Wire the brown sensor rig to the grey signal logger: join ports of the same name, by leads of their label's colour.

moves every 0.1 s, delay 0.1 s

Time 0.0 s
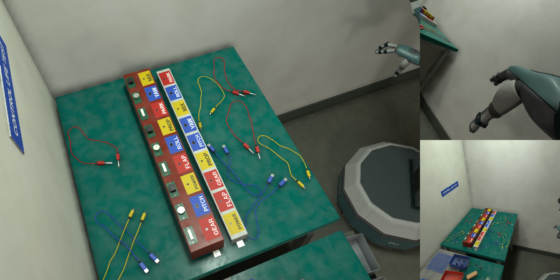C556 R673784535464588531441452565096t515488623i521606624m504606625e668688547

hold
Rm500498500
Ri498500500m500481499
Ri496500500m500456485
Ri495500500m501444462
Rm502457456
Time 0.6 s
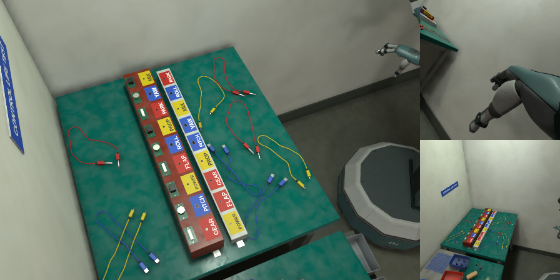C556 R673784535464588531441452565087t515488623i519605624m504574618e668688547

Ri498500500m502481467
Rm501495486
Rm501498493
Rt500501500i499499500m500500495
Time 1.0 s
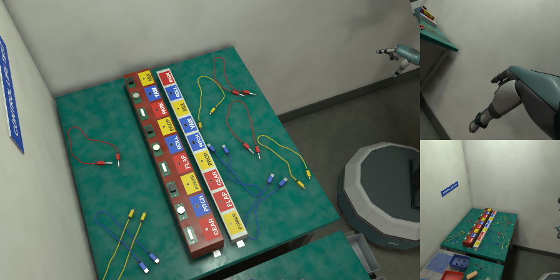C556 R673785535464588531441452565072t515488623i516605624m506544579e668688547

R498493502t500511501i499489501m500500496
R495482504t500514501
R490473509t500515501i500485501
R484468515t500513500i500487500
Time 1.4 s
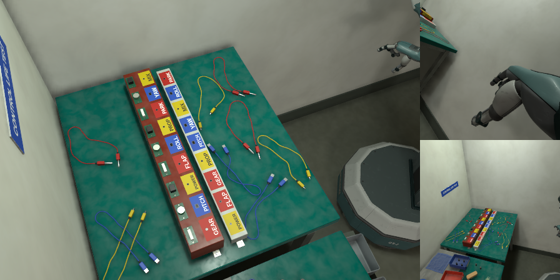C556 R672779536464588531440453565055t515499624i515595625m506544574e667684547

R481467517500499500500t500513500i500487500
R483469514t500513500i500489500
R489478509t500502500i500498500
R496490504t500509499i501491499m500500499
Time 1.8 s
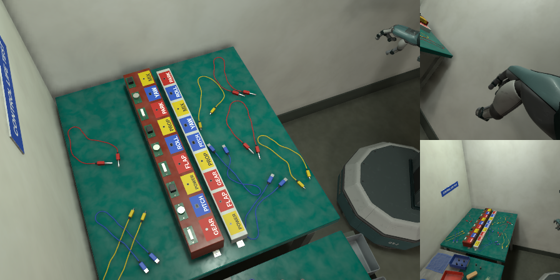C556 R665766543464588531440453564033t515514624i515580625m506543574e665664548

Rt500502500i500495500m500500501
Rt500503500m500500501
Rt500501500i500498500m500500501
Rt501513498i501487498m500500497 B500500501
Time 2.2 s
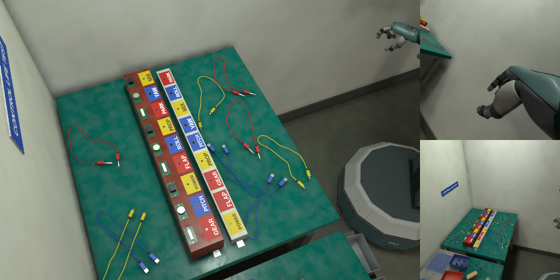C556 R664764543464588531440453564027t515517624i515574625m506543575e666660548

Rt500505500i500495500m500500499 B500500503
Rt501512498i501489498m500500497 B500500504
Rt499495501i499508501m500500502 B504500502
B514500500
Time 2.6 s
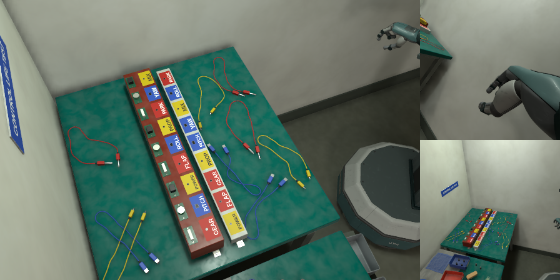C556 R664764543463588531440453564013t516527623i516565624m506543572e665660547

Rm500500502 B526500499
B531500499
B525500500
hold
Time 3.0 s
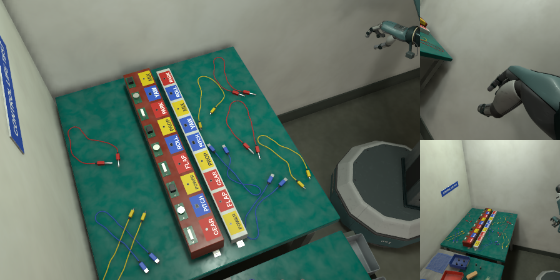C556 R652765545464588531439453564024t515520624i515574625m506543574e656660549

hold
B500500500
B502500500
B504500500
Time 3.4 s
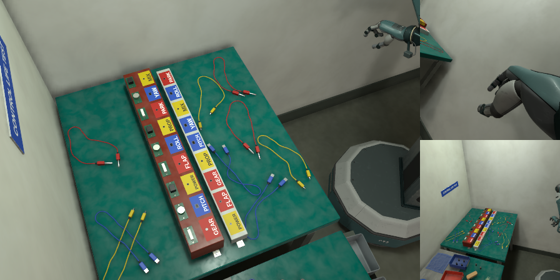C556 R652764545463588531440452564025t515520624i515574625m506543574e653660550

B505500499
B505500499
B505500500
B507500500
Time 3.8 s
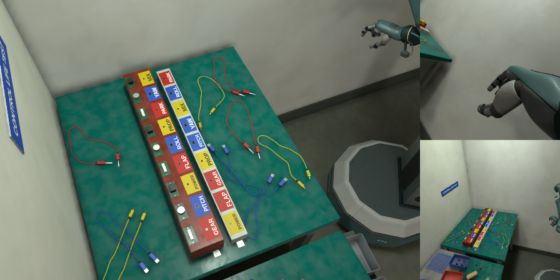C556 R650764546463588531440452564025t515520624i515574625m506543574e651660550

B508500500
B508500500
B508500500
B509500500
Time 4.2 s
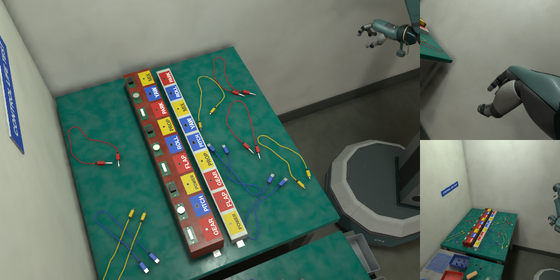C556 R647764547463588531440453564025t515520624i515574625m506543574e648660551

B510500500
B510500500
B510500500
B510500500
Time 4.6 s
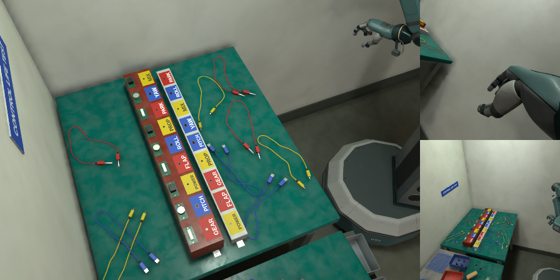C556 R642764548463588531440453564025t515520624i515574625m506543574e644660552

B511500500
B511500500
B511500499
B510500499
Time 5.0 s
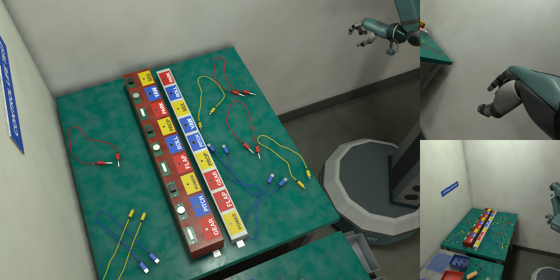C556 R637764549463588531440453564025t515520624i515574625m506543574e640660553

B510500500
B510500500
B510500500
B509500500
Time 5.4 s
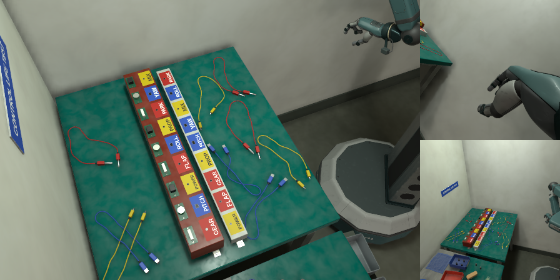C556 R634764550463588531440453564025t515520624i515574625m506543574e635660554

B509500500
B508500500
B508500500
B507500500
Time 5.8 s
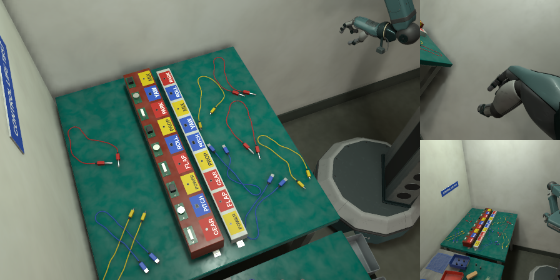C556 R629764551464588531440453564025t515520624i515574625m506543574e631660555

B506500500
B505500500
B505500500
hold
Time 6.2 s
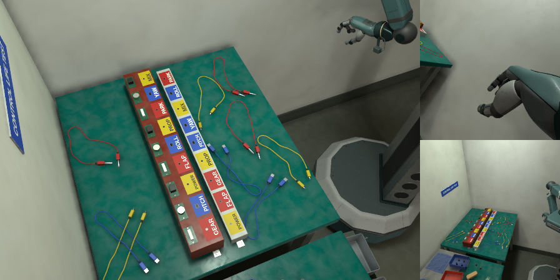C556 R627764551464588531440453564025t515520624i515574625m506543574e629660555

B503500500
hold
hold
hold
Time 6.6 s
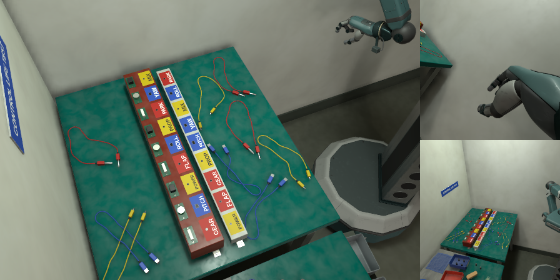C556 R626764551464588531440453564025t515520624i515574625m506543574e627660556

hold
hold
hold
hold
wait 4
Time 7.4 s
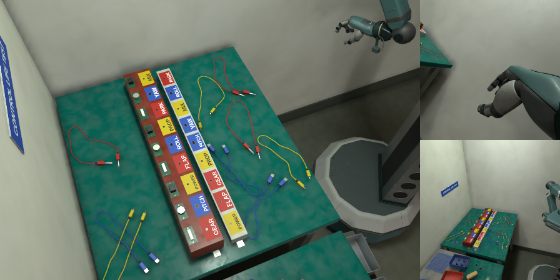C556 R626764551464588531440453564025t515520624i515574625m506543574e627660556

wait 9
B500500497
B500500494
hold
hold
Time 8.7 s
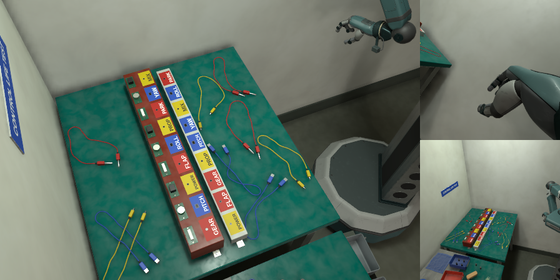C556 R626764552464588531440453565025t515520624i515574625m506543574e628660556

hold
hold
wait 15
B491500500
B477500500
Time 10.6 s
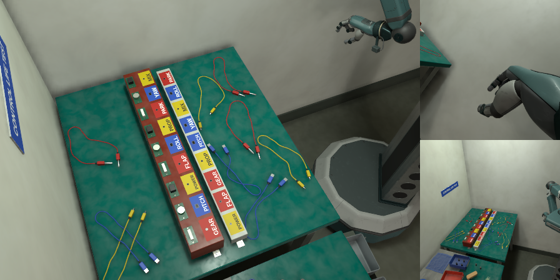C556 R627764552464588531440453565025t515520624i515574625m506543574e628660556

B463500500
B458500500
B462500501
B475500501
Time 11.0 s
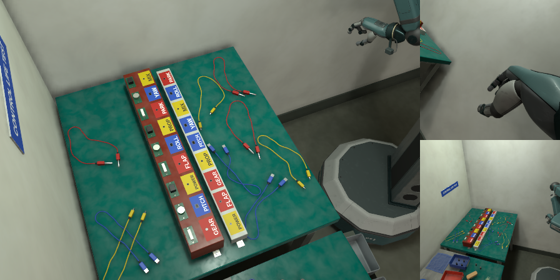C556 R638764550464588531440453565025t515520624i515574625m506543574e642660553

B491500498
B500500489
B502500475
B501500460
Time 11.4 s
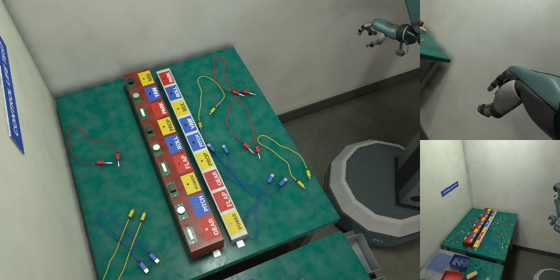C556 R647764548464588531441452565025t515520624i515574625m506543574e648660553

B500500448
R501500501 B499500439
B500500432
R500500500500500500500 B500500428
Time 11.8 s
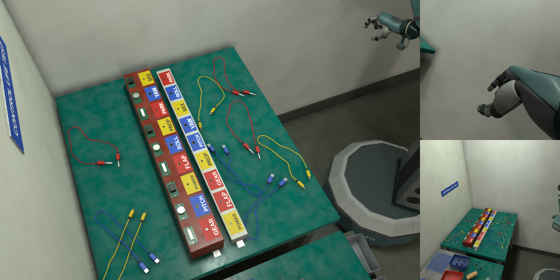C556 R657764559469588537452453574025t515520624i515574625m506543574e659660563

B500500427
R501500500 B500500431
B500500437
R500500500 B500500445
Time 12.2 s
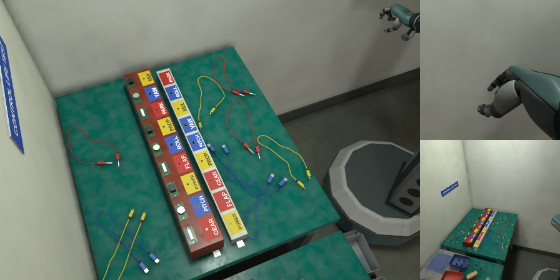C556 R674764572478588542469453582025t515520624i515574625m506543574e677660575

B500500456
B500500469
B500500484
R499500500 B501500498
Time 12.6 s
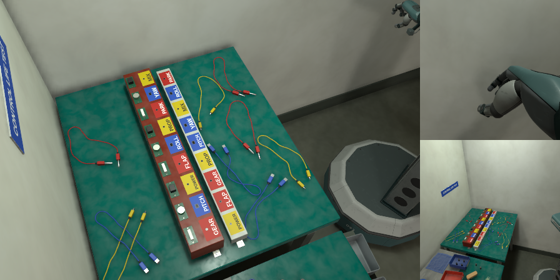C556 R686765578484588545481453586025t515520624i515574625m506543574e689660581

B505500509
B510500518
R499500500 B515500526
B520501534
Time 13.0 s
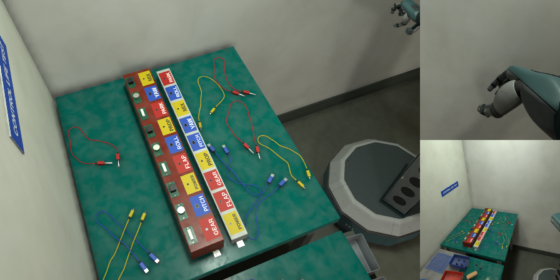C556 R682764579483588545479452585025t515520624i515574625m506543574e686660582

B526501542
R499500500 B530501548
B534502555
R499500500500500500500 B537502562
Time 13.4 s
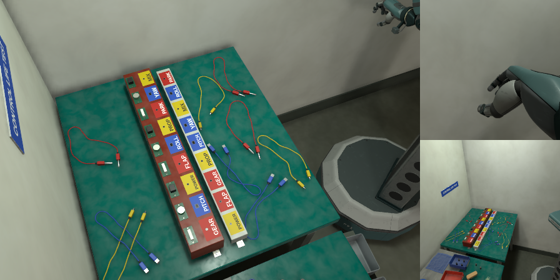C556 R663764580478588542469452582025t515520624i515574625m506543574e666660583

B540502567
B543503571
B546503576
B548503577
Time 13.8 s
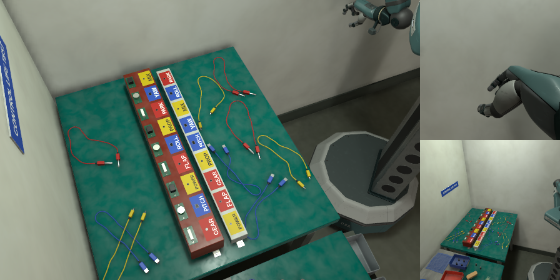C556 R632764576469588537453452574025t515520624i515574625m506543574e634660580

B549504579
B549504581
B549504580
B548504579
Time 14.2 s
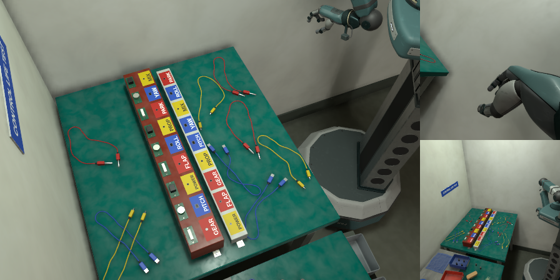C556 R596764564462588528436453560025t515520624i515574625m506543574e597660569

B547504577
R500500499 B546504573
B544503569
B541503566
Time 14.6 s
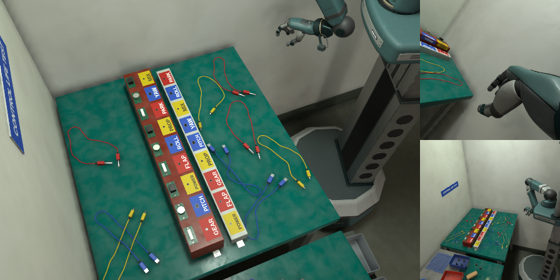C556 R565764544456588518423453543025t515520624i515574625m506543574e565660549

B537503561
B534503555
B530502547
B525502539
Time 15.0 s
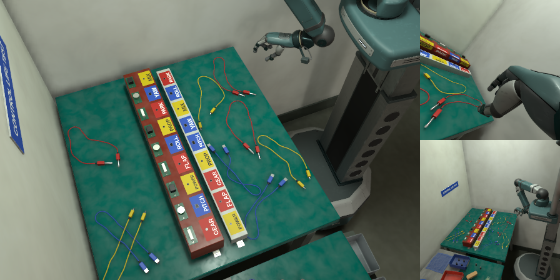C556 R545765525453588510417453529025t515520624i515574625m506543574e543660527

B520502532
R501499501 B515501525
B510501516
B505501510
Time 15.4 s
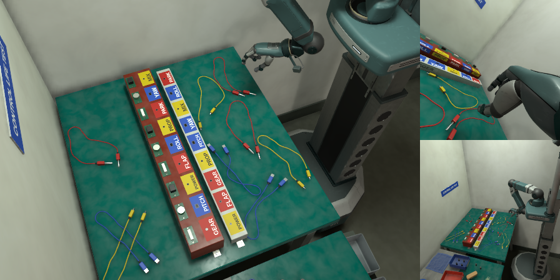C556 R534764510453588505414453519025t515520624i515574625m506543574e533660514

R501500501
hold
hold
hold
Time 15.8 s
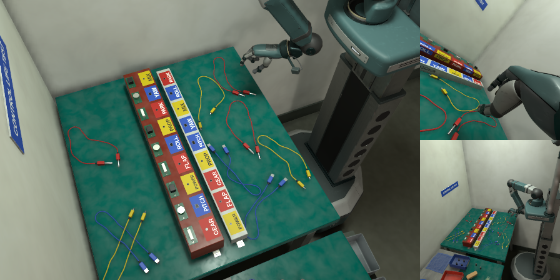C556 R532764508452588504414453518025t515520624i515574625m506543574e531660513

hold
hold
R500500500
hold
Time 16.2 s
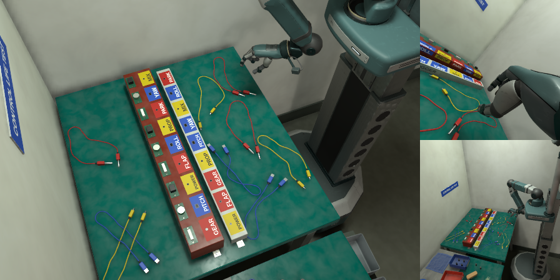C556 R533764508452588504414452517025t515520624i515574625m506543574e531660512

hold
B500500500
R500502500
R500508500e500508500
R500516500e500516500
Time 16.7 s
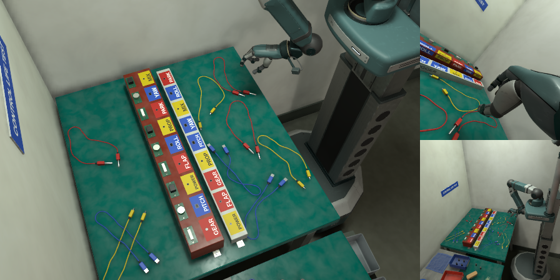C556 R532765508452588504414452517025t515520624i515574625m506543574e531660512

R500523500e500523500
R500527500e500527500
R500525500e500525500
R500521500e500521500
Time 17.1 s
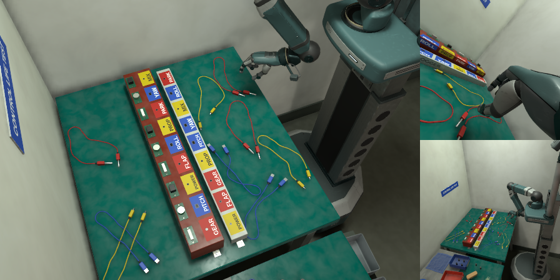C556 R532775508452588504414452517025t515520624i515574625m506543574e531670512

R500520500e500520500
R500520500e500520500
R500519500e500519500
R500515500e500514500
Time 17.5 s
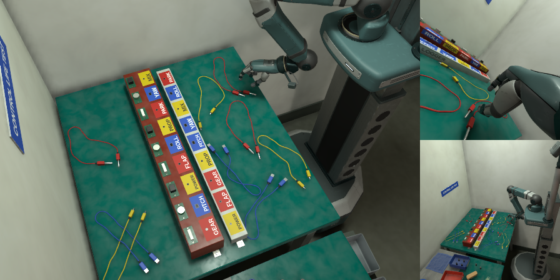C556 R532784508452588504414452517025t515520624i515574625m506543574e531680512

Re501507500
hold
R500500500
hold
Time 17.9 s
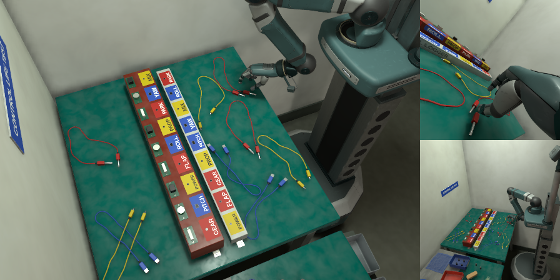C556 R532788508452588504414452517025t515520624i515574625m506543574e531683512

hold
R495492497495502499500
R489484493489503499500
R482485487486503499500
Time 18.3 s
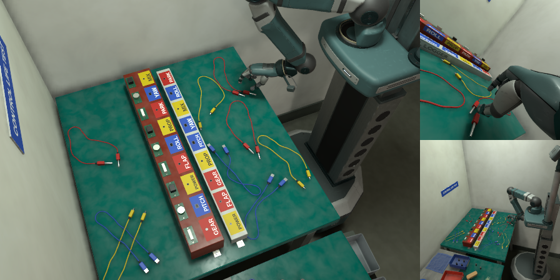C556 R532786507453588501414454520025t515520624i515574625m506543574e531681512

R476490482484502498500
R471495479483502497500
R469500477483502497500
R468503476484502496500
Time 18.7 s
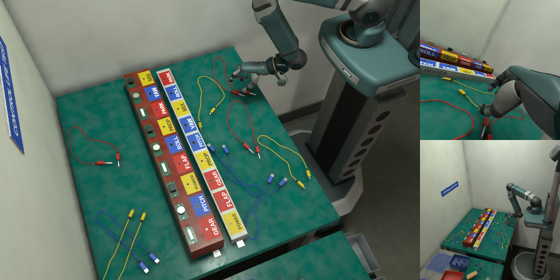C556 R522782499455588482413463533025t515520624i515574625m506543574e533667505

R468506475484503496500
R468509476484504496500
R469512476484504495500
R470516477485505495500
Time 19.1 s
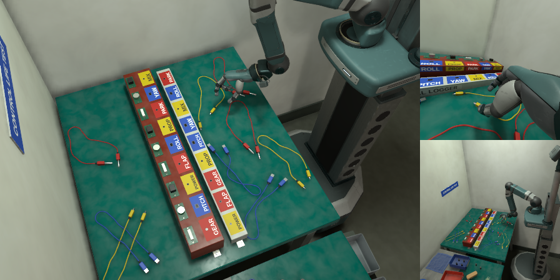C556 R508784488459583463413478545025t515520624i515574625m506543574e535663497

R473519480485506495500
R480522485487506495500
R487522490490506496500
R494514496494504498500
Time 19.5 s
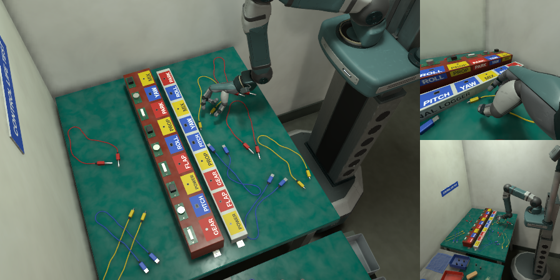C556 R497791479461577449416493554025t515520624i515574625m506543574e533668491

hold
hold
hold
R495502495500499499500
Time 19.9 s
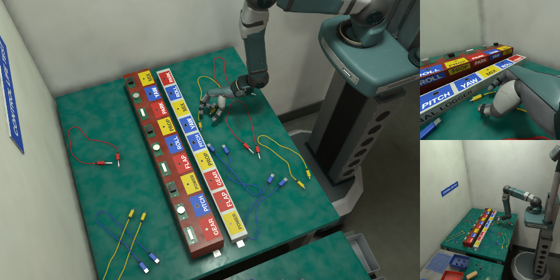C556 R495796477461574445418500558025t515520624i515574625m506543574e533671490

R489504490499499498500
R488507489498499497500
R490510491
R494513494499500498500
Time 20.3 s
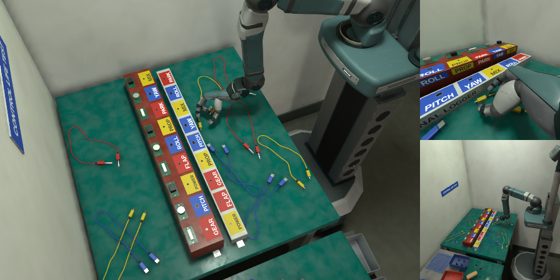C556 R491798473464574444418503557025t515520624i515574625m506543574e533672488

R497513497
R500508499
R502502501
R506501502
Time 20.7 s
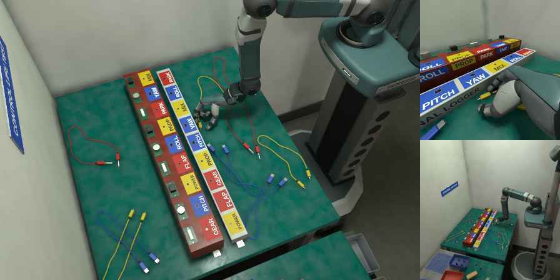C556 R490802472465574443418505557024t515520624i515574625m506543574e532676487

R508501502
R509501502
R510501502
R510501502i499499500
